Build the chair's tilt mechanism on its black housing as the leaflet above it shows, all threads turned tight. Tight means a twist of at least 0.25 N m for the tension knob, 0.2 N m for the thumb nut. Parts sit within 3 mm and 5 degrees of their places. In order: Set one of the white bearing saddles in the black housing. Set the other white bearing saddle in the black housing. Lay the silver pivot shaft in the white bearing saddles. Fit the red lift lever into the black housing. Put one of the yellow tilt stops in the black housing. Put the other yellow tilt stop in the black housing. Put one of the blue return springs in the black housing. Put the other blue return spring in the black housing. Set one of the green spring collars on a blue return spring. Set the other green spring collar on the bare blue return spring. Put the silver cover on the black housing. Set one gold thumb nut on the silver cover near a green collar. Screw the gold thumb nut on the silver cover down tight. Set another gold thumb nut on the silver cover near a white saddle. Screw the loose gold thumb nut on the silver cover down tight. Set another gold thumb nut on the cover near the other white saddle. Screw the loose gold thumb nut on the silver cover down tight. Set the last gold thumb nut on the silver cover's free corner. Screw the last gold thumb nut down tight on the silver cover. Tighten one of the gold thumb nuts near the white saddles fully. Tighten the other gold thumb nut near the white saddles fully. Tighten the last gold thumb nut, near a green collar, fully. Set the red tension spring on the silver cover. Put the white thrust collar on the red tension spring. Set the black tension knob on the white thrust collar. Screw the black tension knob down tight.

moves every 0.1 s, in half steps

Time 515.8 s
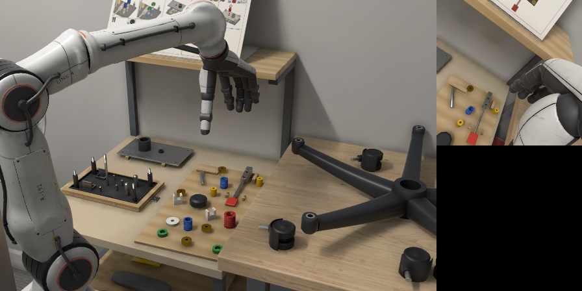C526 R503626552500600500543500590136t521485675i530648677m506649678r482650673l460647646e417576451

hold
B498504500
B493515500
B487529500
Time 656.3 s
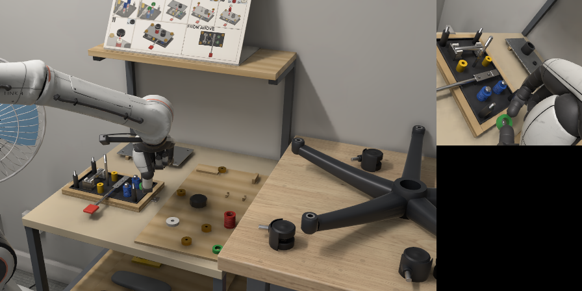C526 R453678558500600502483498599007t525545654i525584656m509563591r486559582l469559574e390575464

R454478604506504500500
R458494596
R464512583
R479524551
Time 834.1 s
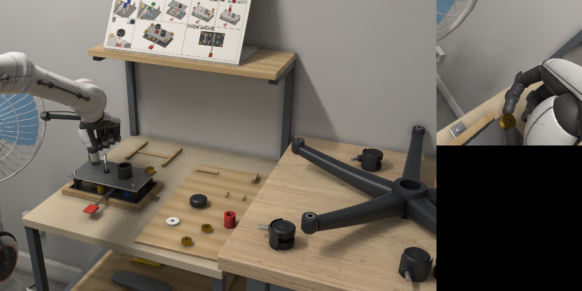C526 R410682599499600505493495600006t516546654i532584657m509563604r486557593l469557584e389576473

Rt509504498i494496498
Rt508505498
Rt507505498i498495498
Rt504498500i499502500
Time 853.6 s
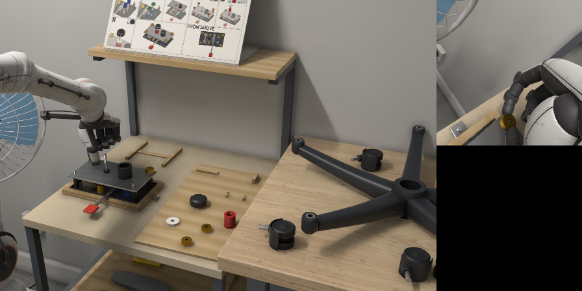C526 R410682599500600503493497600004t514547655i534582657m509563606r486558595l470556585e389576474

Rt502498500i499502500
Rt500496500i500504500
Rt499494500i502505500
Rt498496500i502503500
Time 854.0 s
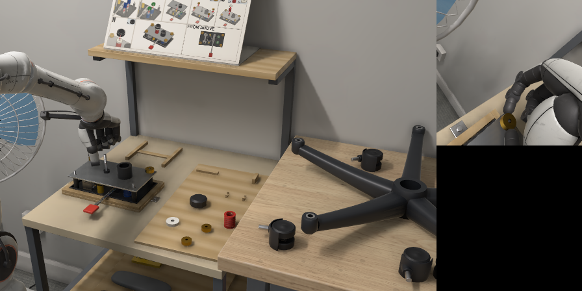C526 R410682598500600503493497600011t515543655i533586657m509563606r486558595l470556585e389576474

Rt496499500i504500500
Rt494503500i506497500
Rt494504500i506496500
Rt497504500i503496499
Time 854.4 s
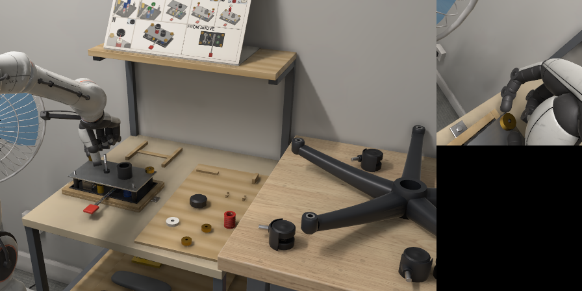C526 R410682598500600503493496600009t509543654i540585657m509563606r486558595l470556585e389576474

Rt501505500i499495499
Rt504507499i496493498
Rt505508499i495493498
Rt505504499
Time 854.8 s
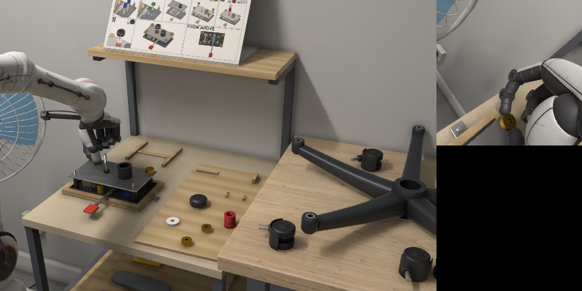C526 R410682599500600503493497600001t510549654i539580656m509563606r486558595l470556585e389576474

Ri497496498
Ri497496498
hold
Rt504503499i497496498
hold
Rt505503499
Ri498496498
hold
Rt500498500i501502500
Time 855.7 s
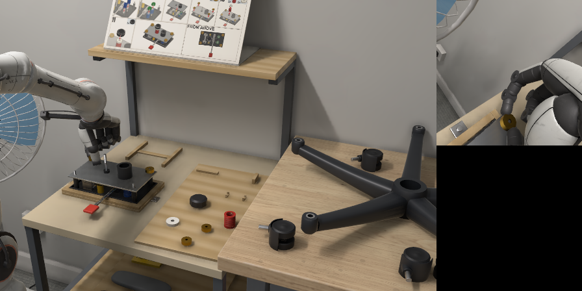C526 R410682598500600503493497600003t512548655i537581657m509563606r486558595l470556585e389576474

Rt498495500i503504500
Rt497496500
Ri502502500
Rt497500500i502500500
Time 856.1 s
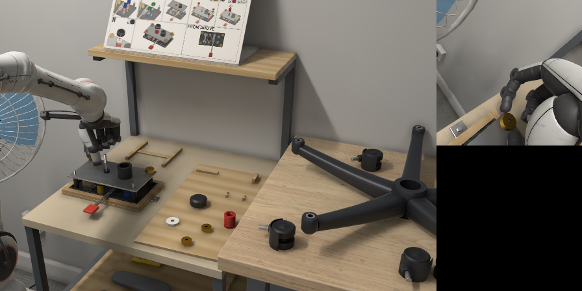C526 R410682598500600503493497600009t509544654i540585657m509563606r486558595l470556585e389576474

Ri502499500
Rt498502500i501498500
Rt501503500i499497499
Rt504506500i497495499
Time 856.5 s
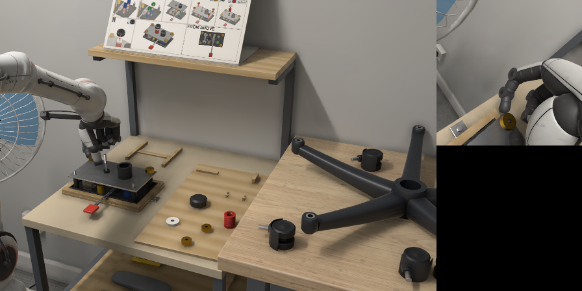C526 R410682598500600503493496600005t508547654i541582656m509563606r486558595l470556585e389576474

Rt505507499i495493498
Rt505505499
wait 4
Rt504503499i497496498
hold
hold
hold
Rt502504499
Rt500501499i500499499
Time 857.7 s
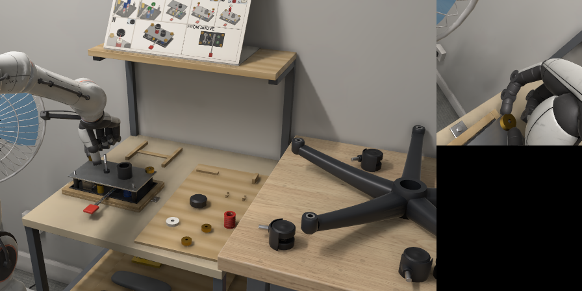C526 R410682598500600503493497600002t511549655i537581657m509563606r486558595l470556585e389576474

Rt497497500i503503500
Rt497496500i503504500
Rt501494500i499505500
Rt507493500i493506500
